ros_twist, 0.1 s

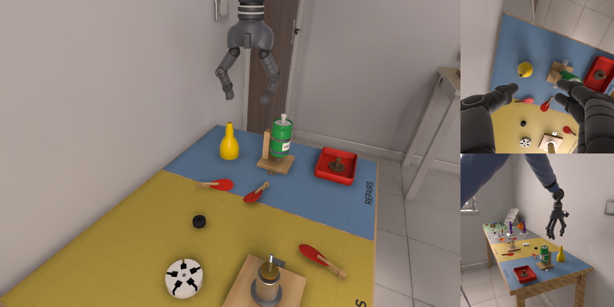R 766 -226 202, 0 0 -100, -98 -22 0, 71, tips 0 -48 176, 15 46 178, -15 46 178. Base. Camera 535 401 436, 34 -77 -54, -91 -41 1

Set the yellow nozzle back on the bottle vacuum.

twist: {linear: {x: 0.069, y: 0.006, z: -0.019}, angular: {x: -0.06, y: -0.01, z: 1.86}}
gripper: {position: 0.072}
thumb: {thumb_x: 0.000, thumb_y: 0.000, thumb_z: 0.000}
index: {index_x: 0.000, index_y: 0.000, index_z: 0.000}
middle: {middle_x: 0.000, middle_y: 0.000, middle_z: 0.000}
cmd_vel: {linear: {x: 0.000, y: 0.000}, angular: {z: 0.00}}
